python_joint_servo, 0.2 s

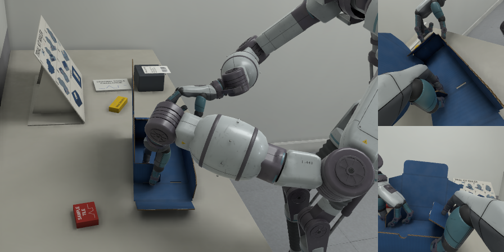R joints 47 36 -64 120 -20 -63 99, 638 23 91, 48 41 -78, 88 -22 42, 51, tips 21 8 153, 22 105 155, 8 54 93. L joints 55 37 -35 85 71 -79 -65, 722 245 22, 12 15 -98, -6 99 14, 19, tips 21 -53 151, 31 -70 151, 6 -114 148. Torso joints 510. Base. Camera 819 1204 772, -16 -85 -50, -99 13 10
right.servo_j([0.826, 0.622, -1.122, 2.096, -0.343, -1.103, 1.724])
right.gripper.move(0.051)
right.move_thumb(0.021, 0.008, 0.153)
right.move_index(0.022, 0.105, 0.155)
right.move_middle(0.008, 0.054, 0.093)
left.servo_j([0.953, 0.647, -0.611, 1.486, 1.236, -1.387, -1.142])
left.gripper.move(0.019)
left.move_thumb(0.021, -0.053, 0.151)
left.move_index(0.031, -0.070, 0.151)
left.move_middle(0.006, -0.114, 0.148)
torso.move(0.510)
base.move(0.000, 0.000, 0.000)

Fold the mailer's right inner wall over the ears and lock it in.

right.servo_j([0.915, 0.632, -1.127, 2.062, -0.067, -1.075, 1.625])
right.gripper.move(0.050)
right.move_thumb(0.021, 0.010, 0.154)
right.move_index(0.022, 0.106, 0.155)
right.move_middle(0.008, 0.054, 0.092)
left.servo_j([0.966, 0.635, -0.637, 1.454, 1.201, -1.394, -1.141])
left.gripper.move(0.004)
left.move_thumb(0.021, -0.068, 0.145)
left.move_index(0.030, -0.063, 0.149)
left.move_middle(0.006, -0.114, 0.151)
torso.move(0.508)
